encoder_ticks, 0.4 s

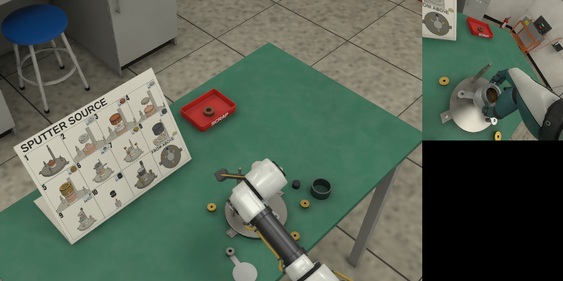R joints 26 20 83 -8 -82 45, 536 -444 92, 0 0 -100, 64 -77 0, 57, tips 15 10 124, 24 81 125, 6 82 125, -10 42 56, -22 42 51. Torso joints 392. Base. Camera 35 178 1166, 50 -45 -74, -68 -73 -1
2340,2273,2995,1959,1112,2561,57,15,10,124,24,81,125,6,82,125,-10,42,56,-22,42,51,392,0,0,2048

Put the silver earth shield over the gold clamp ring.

2334,2269,2982,1954,1130,2565,42,16,28,123,23,74,125,7,72,123,-11,43,56,-22,42,51,392,0,0,2048
